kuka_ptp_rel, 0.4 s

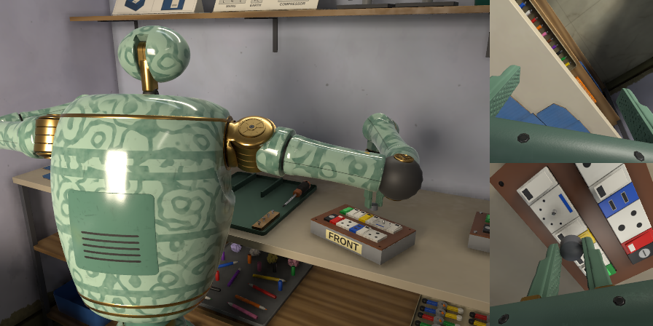R joints 134 107 -116 113 123 -117 18, 345 -538 104, 1 1 -100, -49 87 0, 25. L joints 83 74 -65 120 128 -119 107, 438 351 126, -1 0 -100, -37 93 0, 110. Torso joints 213. Base. Camera -817 -398 595, 93 18 -31, 18 -98 -2

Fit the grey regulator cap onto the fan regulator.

R: PTP_REL {A1 0.54, A2 3.79, A3 -0.18, A4 -2.17, A5 -1.85, A6 -0.44, A7 -4.47}
R: GRIP(15.2)
L: PTP_REL {A1 -0.08, A2 0.00, A3 -0.02, A4 0.01, A5 -0.10, A6 0.08, A7 -0.04}
